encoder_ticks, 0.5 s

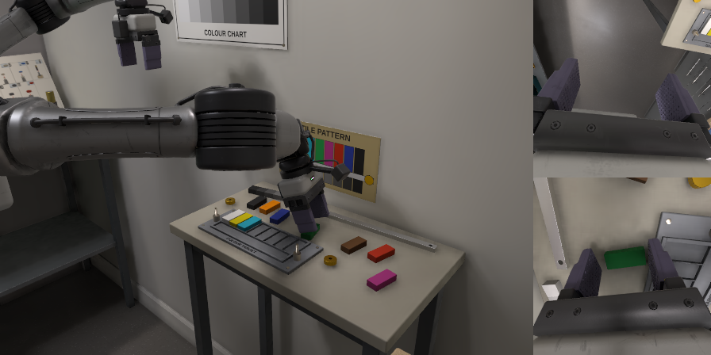R joints 98 60 -117 96 73 -78 -65, 536 -455 37, 8 -33 -94, -96 -26 1, 59. L joints 114 15 -86 95 114 -98 82, 449 -12 331, 0 0 -100, 0 -100 0, 94. Torso joints 456. Base. Camera -92 -922 464, 67 63 -39, 68 -73 -3
3169,2731,712,3139,2880,1166,1303,59,3349,2221,1067,3127,3350,937,2981,94,456,0,0,2048

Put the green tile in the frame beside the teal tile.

3155,2726,711,3134,2873,1177,1310,59,3349,2221,1067,3126,3350,937,2981,94,456,0,0,2048
